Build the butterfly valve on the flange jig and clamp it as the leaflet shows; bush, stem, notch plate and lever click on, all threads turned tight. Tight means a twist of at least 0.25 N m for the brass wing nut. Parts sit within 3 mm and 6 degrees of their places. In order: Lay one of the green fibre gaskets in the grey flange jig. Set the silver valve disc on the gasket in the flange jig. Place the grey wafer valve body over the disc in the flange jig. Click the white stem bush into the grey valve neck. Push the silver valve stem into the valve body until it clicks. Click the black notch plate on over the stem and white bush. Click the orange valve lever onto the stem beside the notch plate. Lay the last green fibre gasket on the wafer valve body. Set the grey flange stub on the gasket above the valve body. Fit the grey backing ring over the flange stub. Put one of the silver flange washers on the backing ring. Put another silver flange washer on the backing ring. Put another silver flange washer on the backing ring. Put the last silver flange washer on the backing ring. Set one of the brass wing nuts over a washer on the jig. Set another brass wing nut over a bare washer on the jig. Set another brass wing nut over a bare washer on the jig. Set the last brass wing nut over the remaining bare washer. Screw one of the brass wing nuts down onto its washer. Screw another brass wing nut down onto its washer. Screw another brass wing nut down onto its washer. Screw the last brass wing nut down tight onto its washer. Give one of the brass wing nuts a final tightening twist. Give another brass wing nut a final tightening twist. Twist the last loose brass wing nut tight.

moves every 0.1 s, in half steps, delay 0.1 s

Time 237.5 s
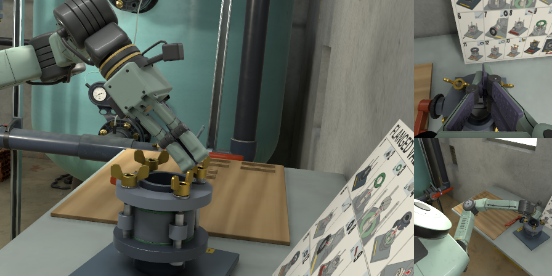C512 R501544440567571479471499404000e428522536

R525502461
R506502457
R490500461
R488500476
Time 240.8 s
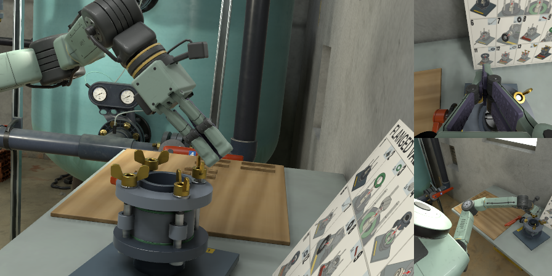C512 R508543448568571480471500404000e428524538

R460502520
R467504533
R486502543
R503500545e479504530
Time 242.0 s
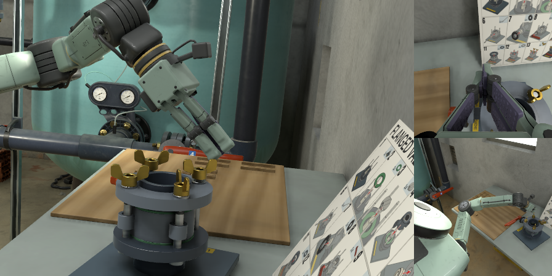C512 R511544456567571480471500404000e425526543

R481500459
R469500467
R458502482e495490503
R454502497e486490518
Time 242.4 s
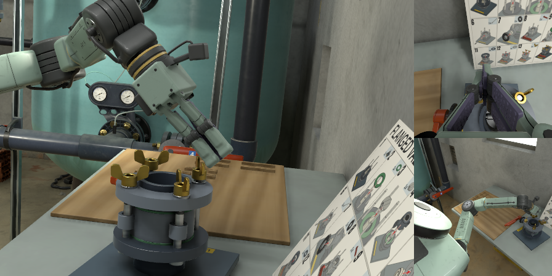C512 R508544448568571480471500404000e428525538

R459502517
R469504531
R484502543
R499500546
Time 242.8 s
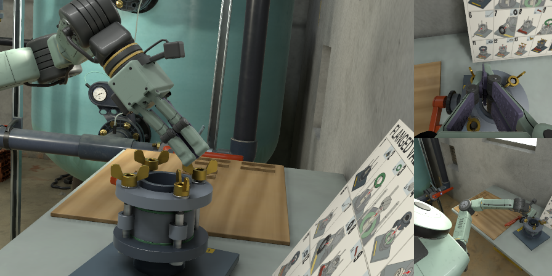C512 R500544450568571479471500404000e424524543

R517500541
R531502533
R541502516
R545502499
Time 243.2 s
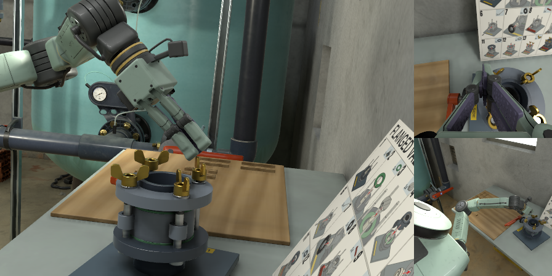C512 R502544459568571479471500404000e421526548

R543504483e519492470
R533504469
R518502458
R501500454
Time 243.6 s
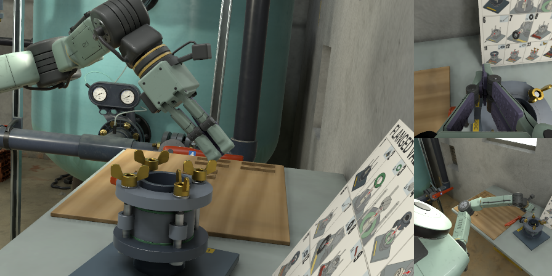C512 R511544456567571480471500404000e425526543

R483500459
R470500464
R460502479
R455504495
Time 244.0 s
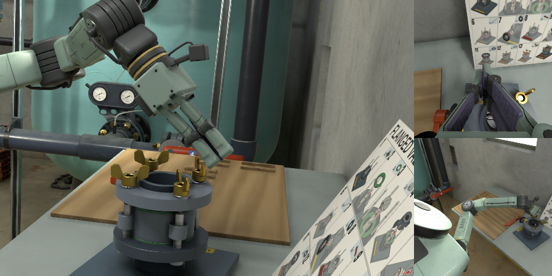C512 R508544448568571480471500404000e428524539

R458504515
R466504529
R482502542e474500537
R499500546
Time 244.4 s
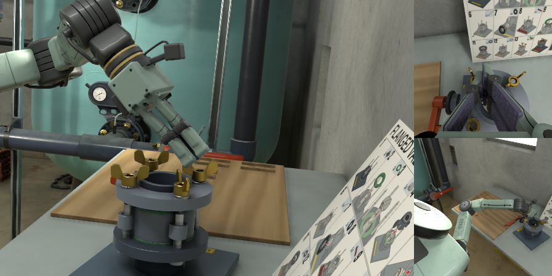C512 R500545450568571479471500404000e425525543

R515500544
R529502534
R540502519
R544502503
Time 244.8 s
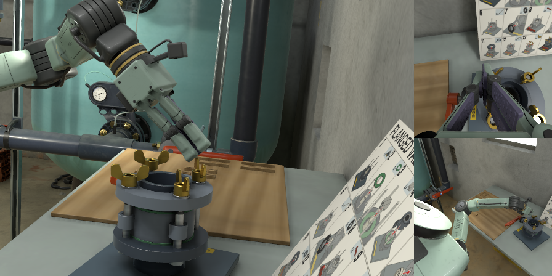C512 R502544458568571479471500404000e421526548

R539502484
R530504472
R517504477
hold
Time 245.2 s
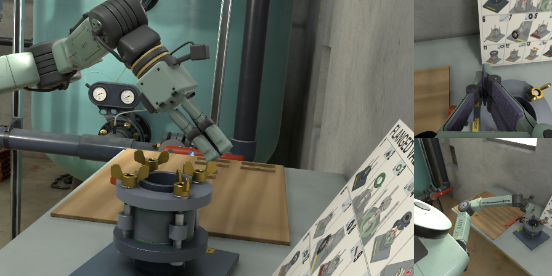C512 R510544456567571479471500404000e425527544

hold
R500498498
hold
hold
R498478499
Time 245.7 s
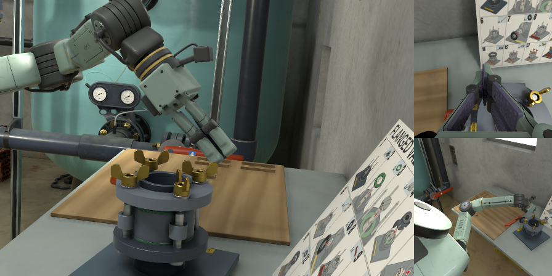C512 R511545455567571480471500404000e426527543

R494456500
R479454507e487472505
R463470516
R437492526
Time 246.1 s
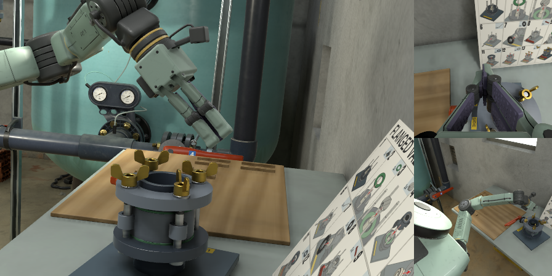C512 R508537456568571480471500404000e425523543

R414514534
R414522534e455510557
R425524529e458508548
R451526519
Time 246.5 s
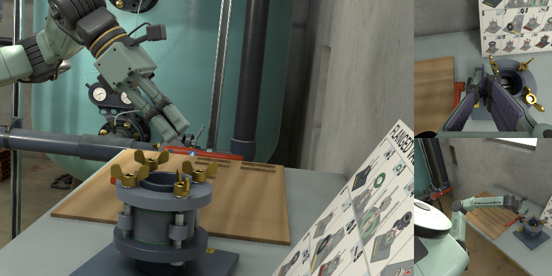C512 R491539463568570479471500404000e416524553

R475526508
R492518502
R498506500
hold
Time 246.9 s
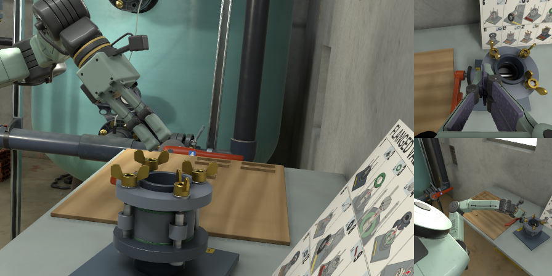C512 R486543464568571479471500404000e413526558

hold
hold
R518500498
R536500495
R537502482
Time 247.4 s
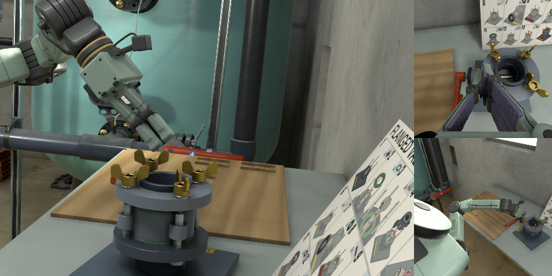C512 R488543464567571479471500404000e413526557

R527500468
R510498458
R495500456
R478502462e510484481
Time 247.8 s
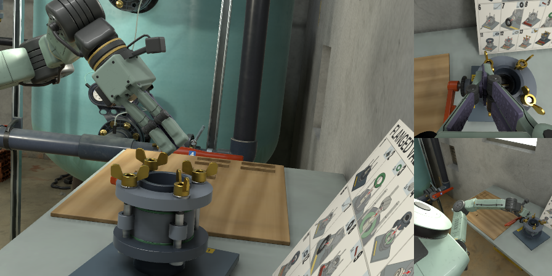C512 R492543457567571480471500404000e420525550

R466502470
R455502487
R455502503500500500500
R460504520
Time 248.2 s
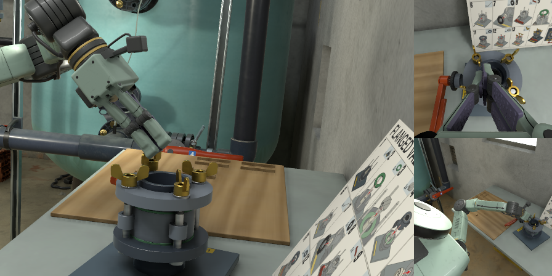C512 R485543453568571480471500404000e419522549

R471504534
R488502542
R505500544
R522500540
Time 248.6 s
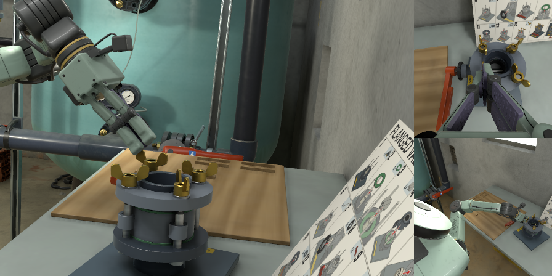C512 R481544460568571479471500404000e415524555

R535500532e489506513
R543502514
R544502495
R540504478
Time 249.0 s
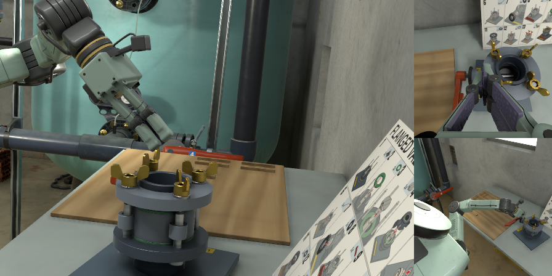C512 R488543465567571479471500404000e413526558

R530504466
R514502457
R497500455
R480500462
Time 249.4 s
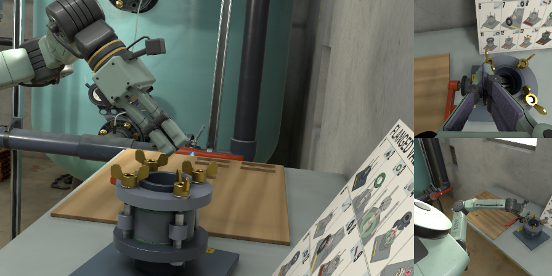C512 R492544458567571480471500404000e418525552

R467500469
R456502482
R454502499e485490514
R460502520
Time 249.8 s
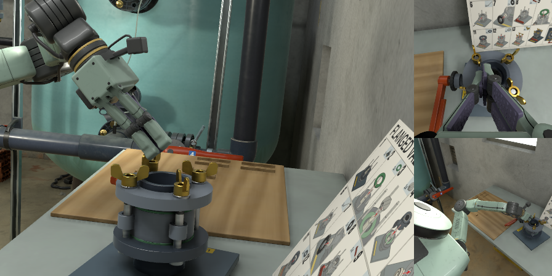C512 R486544453568571480471500404000e420524549

R469502533
R486502543
R503502545
R520502540
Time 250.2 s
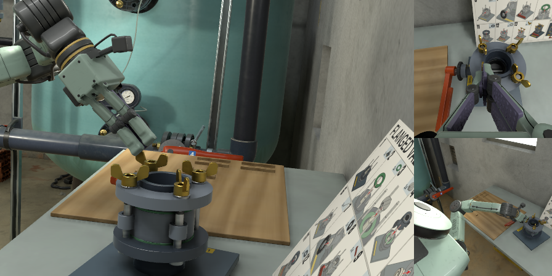C512 R481544460568571479471500404000e415524555

R533500533
R543500516
R545502497
R540504480
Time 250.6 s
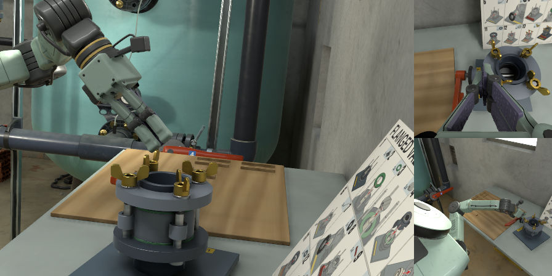C512 R487544465567571479471500404000e413527558

R531504467e525486469
R514502457
R499500455
R481500459
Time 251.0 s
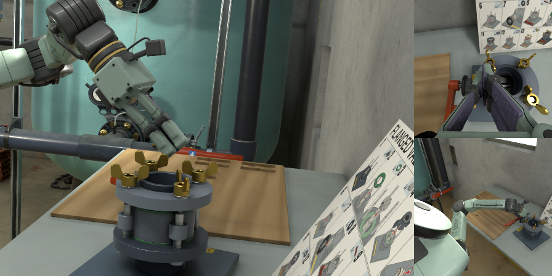C512 R493544458567571480471500404000e418525552

R469500467
R456502482
R454502497
R459502517
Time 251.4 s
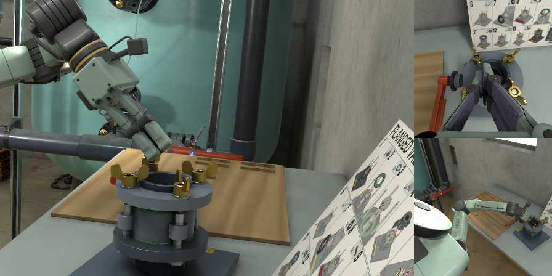C512 R486544453568571480471500404000e420523549

R469502531
R484502543
R499502546e471510532
R518502539
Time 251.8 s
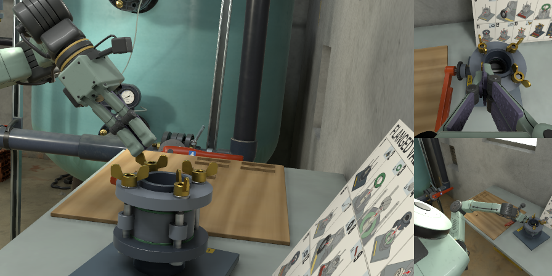C512 R480544459568571479471500404000e415525555

R533500533
R544500518
R546502501
R541504481
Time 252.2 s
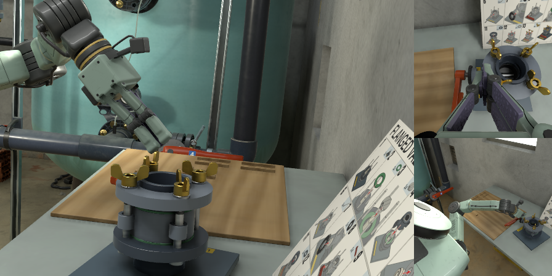C512 R487544465568571479471500404000e413527558

R531504469
R513502460
R498500459
R493500473
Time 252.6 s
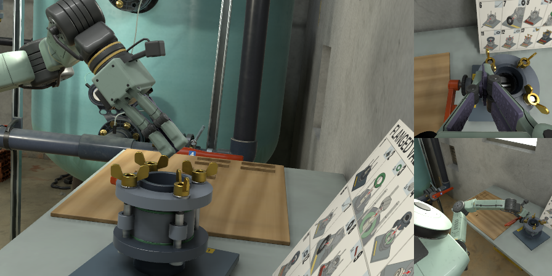C512 R492545458567571480471500404000e418527552

hold
hold
hold
R500478498496498501500e497484497
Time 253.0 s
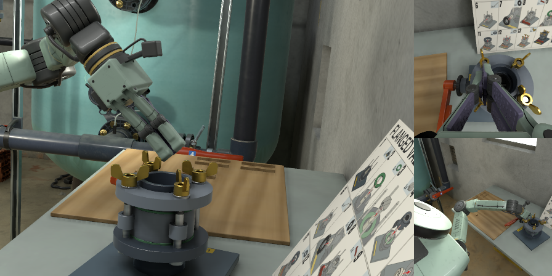C512 R492545456568571480471500404000e420526550

R500456498493492504500
R498448500478474512500
R498456500460454522500
R498468500448434530500
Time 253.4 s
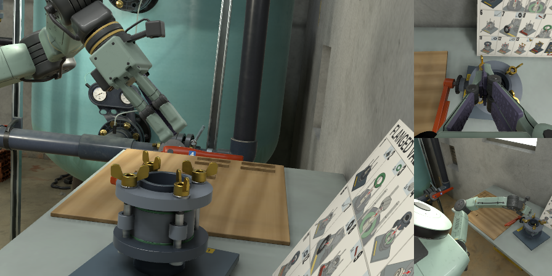C512 R491536456566573480484488402000e420522548

R496478501440422534536e513490478
R496486501440418532500e510490481
R496490501440414534500e512494481
R496496501446416532500e513494478
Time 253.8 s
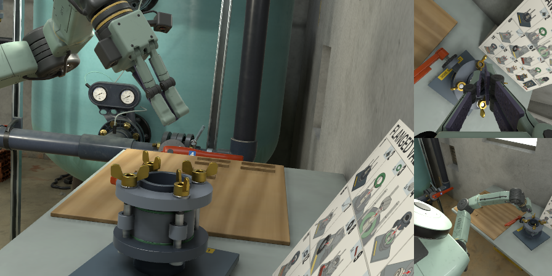C512 R491532456558580483544451424009e423520543

R496498501448412532500
R494500501450410531500
R494502501450408531500e508494483
R496502501453406528500
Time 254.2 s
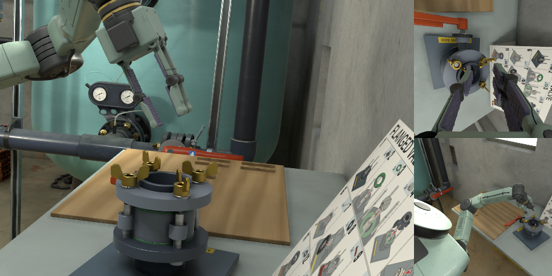C512 R489532456548586485586450488036e426520539

R496502501455404528500
R496506501460404529500e508492482
R496508501462402528500
R496506501465400525500e504492484
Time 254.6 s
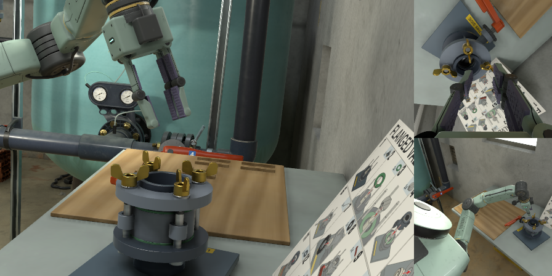C512 R489532457539591488575476562036e427518535

R496508501467400525500
R494508501469400524500e502488485
R494508501473400525500e502486485
R496508501475398523500e504488483
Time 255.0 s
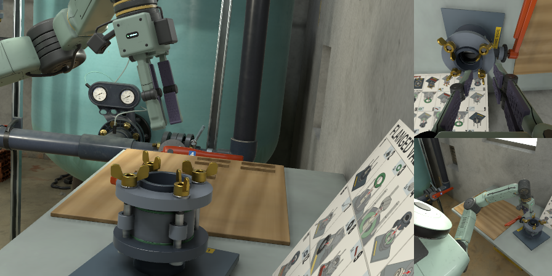C512 R488534457529595491514504599036e429517532

R496510499479396522500e502490485
R496512501483396521500e502490485
R496512501485396520500e502490485
R494516501486394520500e503494487
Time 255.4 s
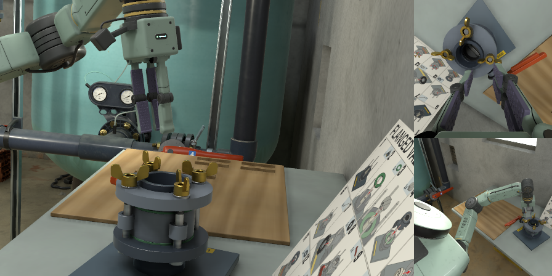C512 R487537457517599495432515572036e429514528

R494518501490396519500e503494487
R496522501494396516500e503494487
R496526499496398516500e501496489
R496532501498404515500e502500493
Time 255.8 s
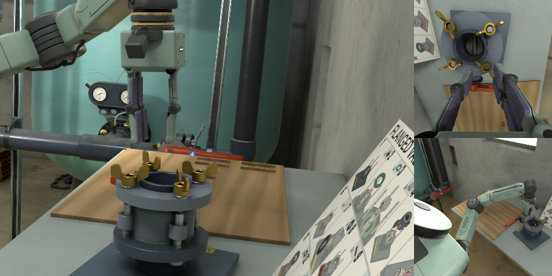C512 R486541457507600498401508514036e430513525

R496538501499420513500e503506497
R498540500501448506500
R500536500500476502500
R500520500500492502500
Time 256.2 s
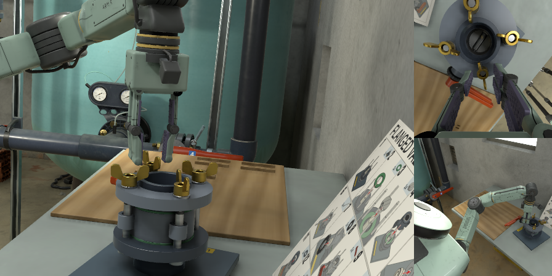C512 R485549457501600500406501465036e431514524

R500506500500498500477
R500500500
hold
hold
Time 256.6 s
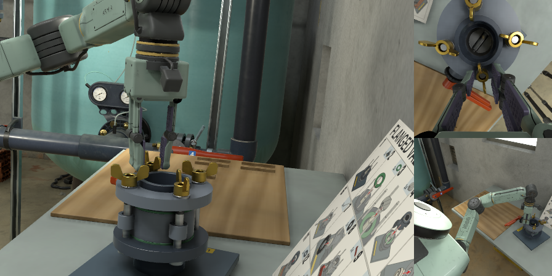C512 R485550457500600500407500463027e431515525

hold
hold
hold
hold
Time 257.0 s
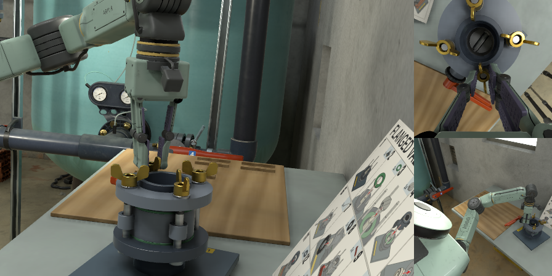C512 R485550457501600500407501463020e431515525

R498500499500502502490
hold
hold
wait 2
R498500500500530500500
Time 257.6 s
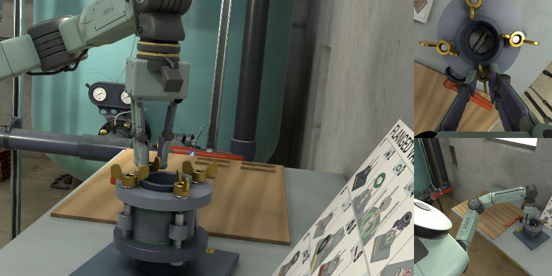C512 R485550457500600500407500463020e431515525

R498500500500564500500
R498500499500588500500e506514500
R498500499500598500500
R498500500500604500500e506514499
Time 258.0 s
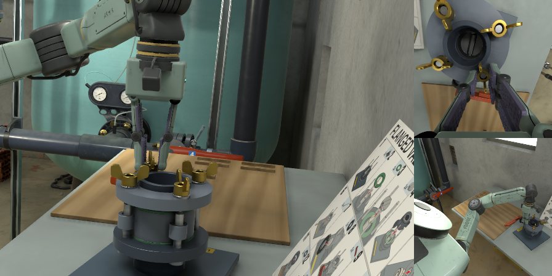C512 R485550457501600500401501510020e432517525

R498500500500604500500e500500500
R498500500500594500500e496488501
R500500500500582500500
R500500500500568500500
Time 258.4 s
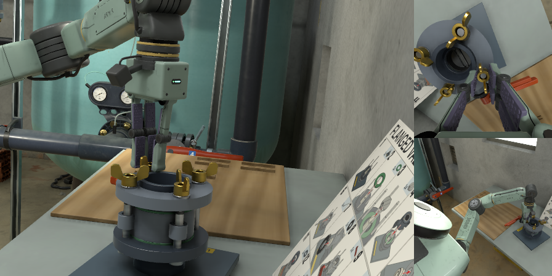C512 R485550457500600500432500573020e432518525

R500500500500556500500e503506497
R500500500500546500500
R500500500500538500500
R500500500500532500500
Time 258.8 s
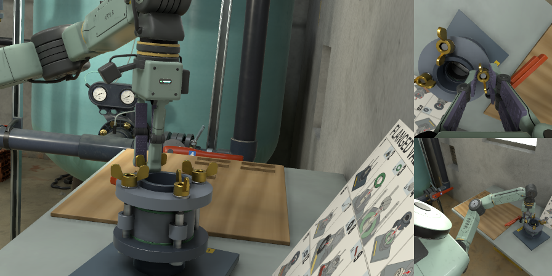C512 R485550457500600500465500594020e433519525

R500500500500532500500e496488501
R500500500500532500500e492478502
R500500500500534500500
R500500500500534500500
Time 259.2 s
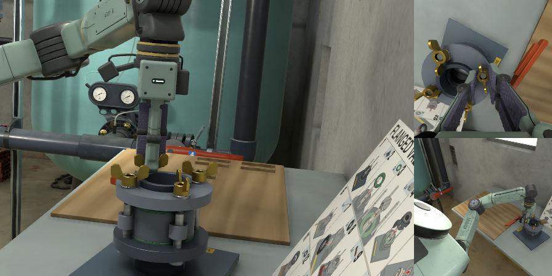C512 R485550457500600499488501599020e432518525

R500500500500534500500e501500498
R500500500500534500500
R500500500500534500500
R500500500500534500500
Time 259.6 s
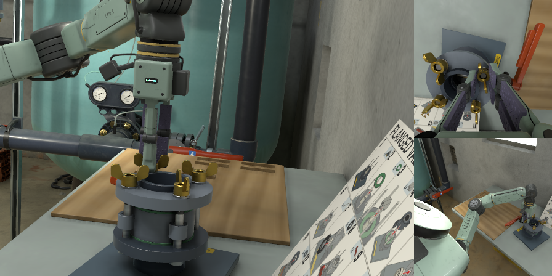C512 R485550457500600500516500599020e432518525

R500500500500534500500
R500500500500534500500
R500500500500532500500
R500500500500526500500
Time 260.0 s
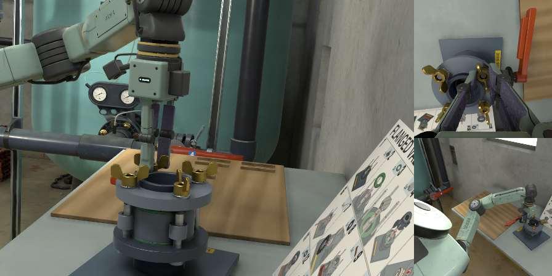C512 R485550457500600500536501593020e433520525

R500500500500518500500
R500500500500514500500e498494500
R500500500500514500500
R500500500500500500500
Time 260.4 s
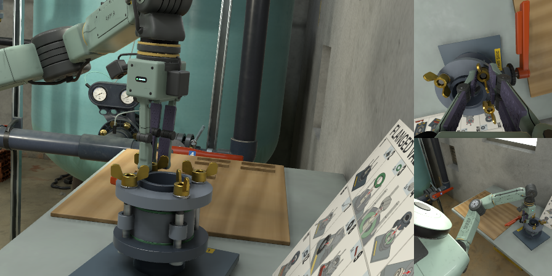C512 R485550457500600499546501589020e433520525

hold
hold
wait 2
R500500500500498500516
hold
